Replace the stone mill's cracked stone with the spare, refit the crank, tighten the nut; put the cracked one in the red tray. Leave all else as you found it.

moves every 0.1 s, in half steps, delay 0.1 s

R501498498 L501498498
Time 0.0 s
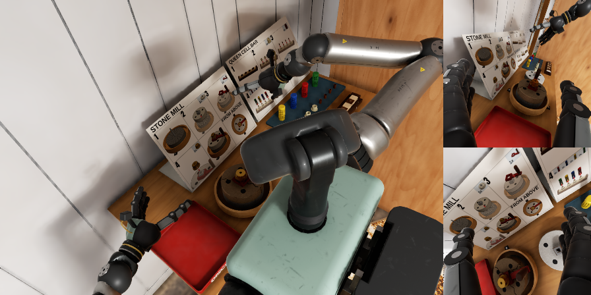C549 R505688472448573543585538538126t500425645i523574647m500574647r477574647e616639428 L436693373537507593592485464126t500576645i523426647m500426647r477426647e438732254

B498497499
B491490497
B483480495
B475471493
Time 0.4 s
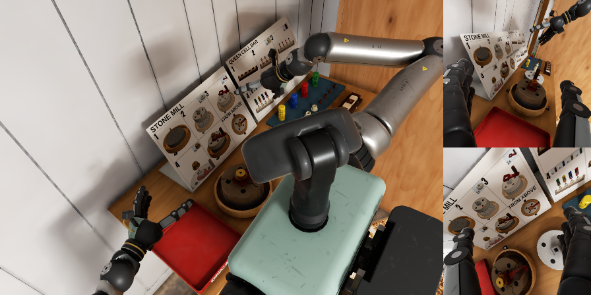C549 R508688472449574544585537537126t500425645i523574647m500574647r477574647e618639428 L438694374538507592592484464126t500576645i523426647m500426647r477426647e440732255

B468463491
B463458489
B460455488
B459454487
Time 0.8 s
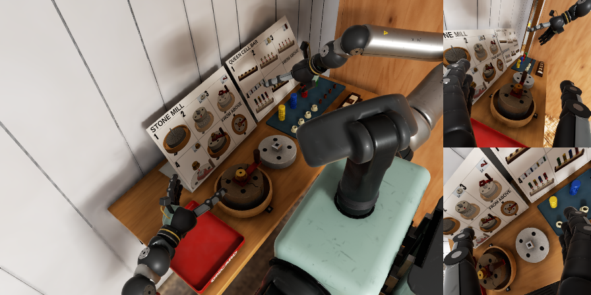C549 R537688478450574545586538535126t500425645i523574647m500574647r477574647e642639430 L463693382541507591591485461126t500576645i523426647m500426647r477426647e459732262

L499500498 B460455488
B463457489
R499498496 B468463490
B474470492
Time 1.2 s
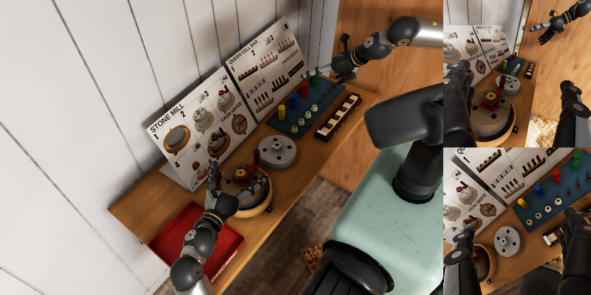C549 R568688484451573547587538532126t500425645i523574647m500574647r477574647e671639432 L491693390544507590589485458126t500576645i523426647m500426647r477426647e482732271

B482479494
B490489497
hold
hold
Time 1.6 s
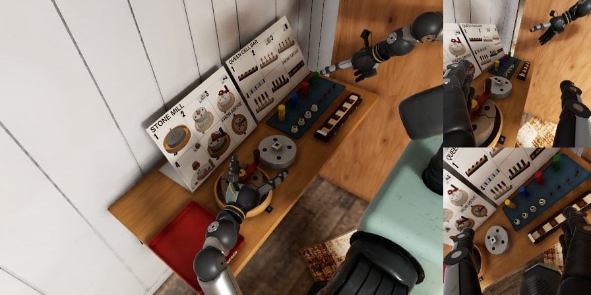C549 R581688485452573548587538530126t500425645i523574647m500574647r477574647e686640433 L503693393545507589589485456126t500576645i523426647m500426647r477426647e494732274

hold
hold
hold
hold
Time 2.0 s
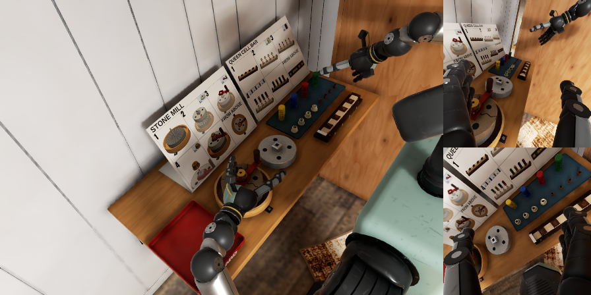C549 R579688485452574548588538530126t500425645i523574647m500574647r477574647e686639432 L501693393545507589589485456126t500576645i523426647m500426647r477426647e494732274

hold
hold
hold
R501492496 L501492496
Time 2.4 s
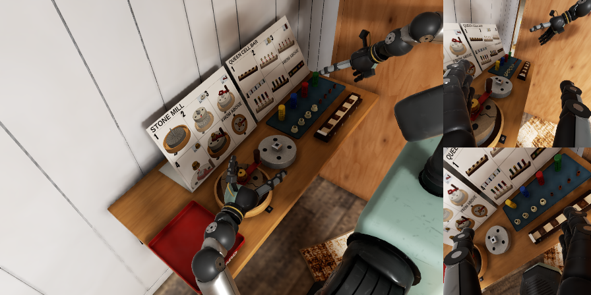C549 R580688485452574548588538530126t500425645i523574647m500574647r477574647e686639432 L502693393545507589589485456126t500576645i523426647m500426647r477426647e494732274

R503482497e500484502 L503482497e500484500
R500470498e500470502 L500472498e502470500
R500460498e500460502 L500462498e500460500
R501452496e498460502 L501454496e496458501
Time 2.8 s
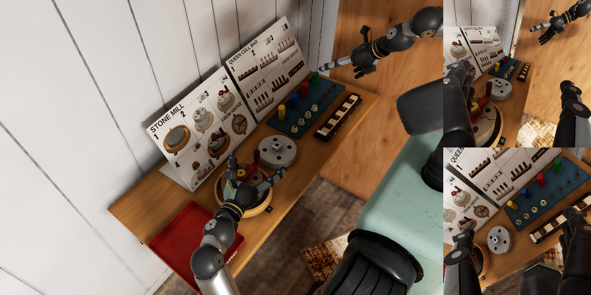C549 R580683485452574548588538530126t500425645i523574647m500574647r477574647e686636432 L502689393545507589589485456126t500576645i523426647m500426647r477426647e494728274

R501446496e497462503 L501446496e493456505
R501452496e497462503 L501452496e497458503
R500460498e498460502 L500460498e500460502
R500460498e498460502 L500460498e500460502
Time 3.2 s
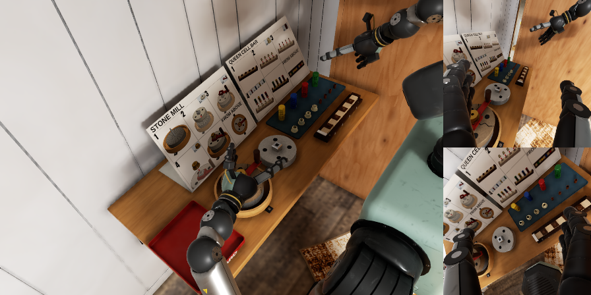C549 R580673485452574548588538530126t500425645i523574647m500574647r477574647e686627432 L502678392545507589589485456126t500576645i523426647m500426647r477426647e493719275

R500456498e499462504 L500458498e498460502
R501458496e500462502 L501460496e500460500
R501458496e500460502 L501458496e500460500
R501458496e498460502 L501458496e500460502
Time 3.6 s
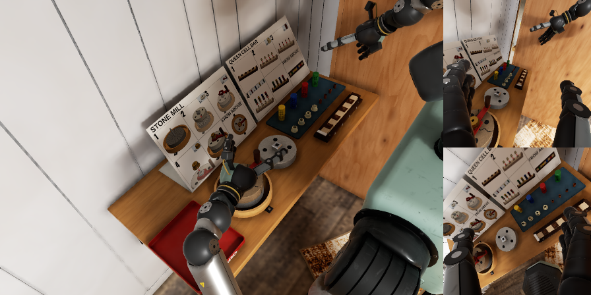C549 R580664485452574548588538530126t500425645i523574647m500574647r477574647e686618432 L502669393545507589589485456126t500576645i523426647m500426647r477426647e493710275

R501460496e500462502 L500460498e500460500
R501460496e500462502 L500460498e500460500
R498460498e497460503 L501460496e500460500
R500458498e497460503 L501458496e500460502
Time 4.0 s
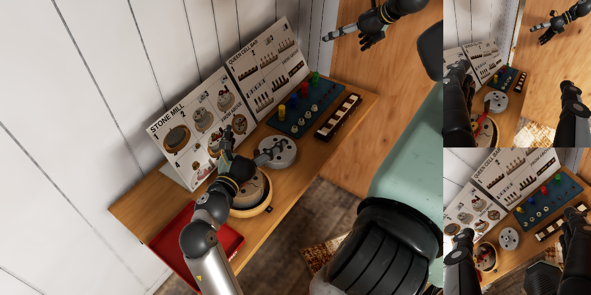C549 R580655485452574548588538530126t500425645i523574647m500574647r477574647e686609432 L502661393545507589589485456126t500576645i523426647m500426647r477426647e493701275

R501456496e500460502 L501458496e500460502
R501458496e500462502 L501460496e500460500
R501460496e500462502 L501460496e500460500
R501462496e500462502 L500462498e502460500
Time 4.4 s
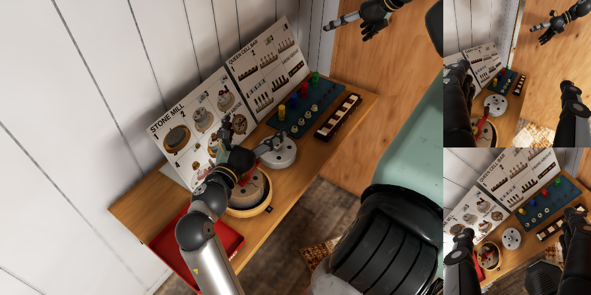C549 R580647485452574548588538530126t500425645i523574647m500574647r477574647e686601432 L502652392545507589589485456126t500576645i523426647m500426647r477426647e493692275

R501468496e500460500 L500468498e507462497
R500478498e500468502 L501480496e507472497
R500488498 L501490496
hold
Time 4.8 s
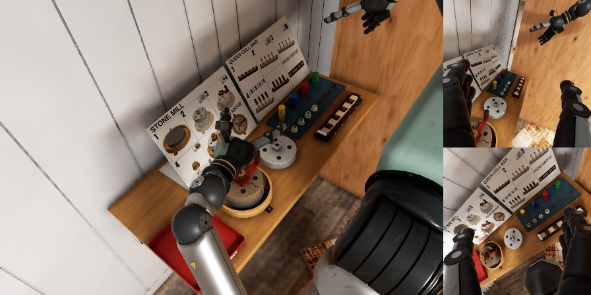C549 R580641485452574548588538530126t500425645i523574647m500574647r477574647e686592432 L502646392545507589589485456126t500576645i523426647m500426647r477426647e494685274

hold
hold
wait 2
Ri500504498r500504498
R501498496i500513494r500513494
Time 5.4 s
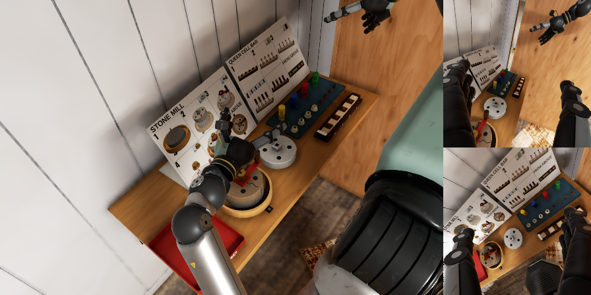C549 R580641485452574548588538530126t500425645i523574647m500574647r477574647e686592432 L502646393545507589589485456126t500576645i523426647m500426647r477426647e494685274

Ri500519490r500519490
Ri500524485r500524485
Ri500518487r500518487
hold
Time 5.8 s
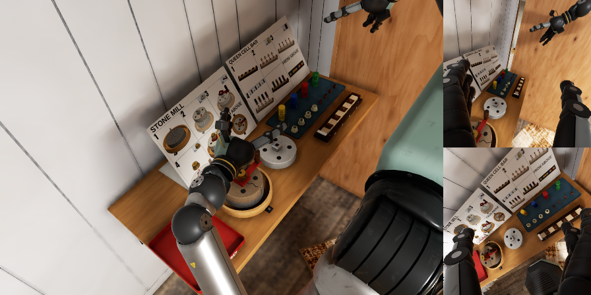C549 R580641485452574548588538530126t500425645i523595636m500574647r477595636e686592432 L502646393545507589589485456126t500576645i523426647m500426647r477426647e494685274

Ri500505496r500505496
hold
Rt500502500m500499500 Lt500498500i500502500m500502500r500502500
R495508497502496500500t500505500m500495500 L500504502497500503500t500495500i500505500m500505500r500505500
R485524495504490501500t500508500m500492500 L499512506492502507500t500492500i500508500m500508500r500508500
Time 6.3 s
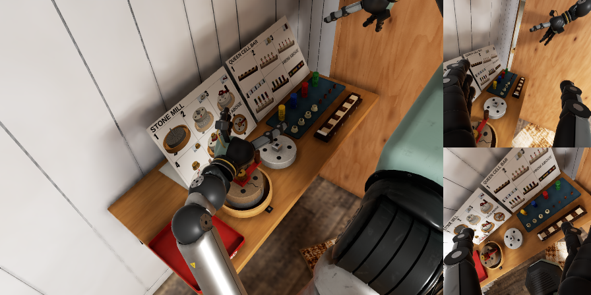C549 R580641485452574548588538530126t500425645i523603629m500574647r477603629e686592432 L502646393545507589589485456126t500575645i523426647m500426647r477426647e494685274

R469546493506484499500t500510500m500490500 L499522514485506511500t500490500i500510500m500510500r500510500
R455564492509476498500t500511500m500490500 L499532522480506516500t500490500i500510500m500510500r500510500
R444578492511472496500t500509500m500489500 L496540526477508521500t500491500i500511500m500511500r500511500e436452523
R443586489513472497500t500507500m500489500 L497544524474510525500t500493500i500511500m500511500r500511500e429440523
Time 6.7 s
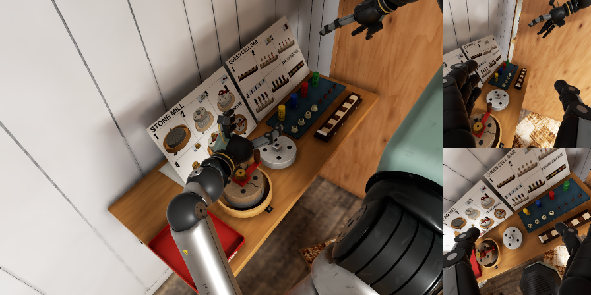C549 R573651484447572545583535542110t500435645i523602629m500563647r477602629e684595436 L502651396547520586588488455110t500565645i523438647m500438647r477438647e487681278

R442588485513474495500t500506499m500489499 L498548520474510525500t500494500i500511500m500511500r500511500e433436526
R442588483514476493500t500506499m500489499 L498548518474512525500t500494500i500511500m500511500r500511500e436432529
R441588481513478489500t500507500m500489500 L497550516474514525500t500493500i500511500m500511500r500511500e439428534
R440588483511480486500t500508500m500489500 L495550515476514525500t500492499i500504500m500504500r500504500e446430539
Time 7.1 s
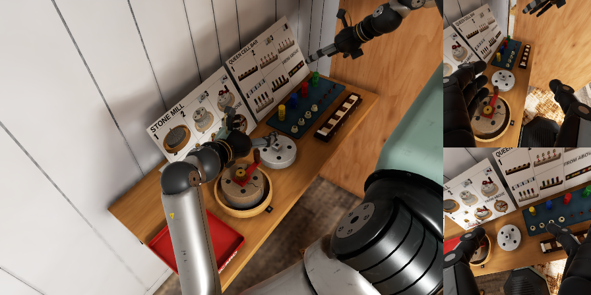C549 R560670482441570540574527562089t500443645i523602629m500550646r477602629e676604446 L501663402548545576586494449090t500558646i523450647m500450647r477450647e473667284

R441588481510482484500t500508500m500488500 L493552515476514525500t500491499i500505500m500505500r500505500e455434545
R443586479509486479500t500509500m500489500 L493552515476514523500t500490500i500504500m500504500r500504500e464436553
R446582476505490477500t500509500m500495500 L493554515476514525500t500499500i500501500m500501500r500501500e469436559
R450572475503494476500t500509500m500496500 L493554513476514525500t500493500i500506499m500506499r500506499e476438562
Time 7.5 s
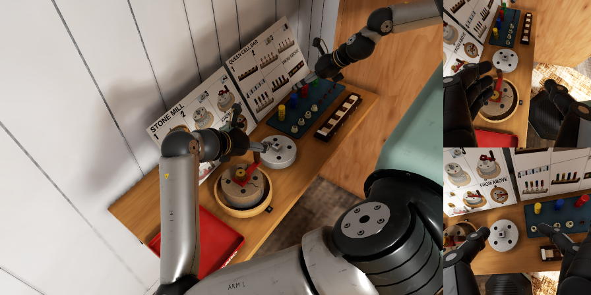C549 R546690478445575537567512573068t500451645i523602629m500537646r477602629e661622457 L499675405545566560580500440075t500549645i523457647m500457647r477457647e463652293

R464552480502498480500t500509500 L491554512478516526500t500500499i500501500m500501500r500501500e481438566
R477534485503500486500t500509500 L489554514478516526500t500496500e488440571
R490516490502500492500t500501500m500497500 L488556516476514525500t500499500i500499500m500499500r500499500e495440577
Rt500508499i500497502m500485497r500497502 L488556518476514525500t500490500i500505500m500505500r500505500e504440585
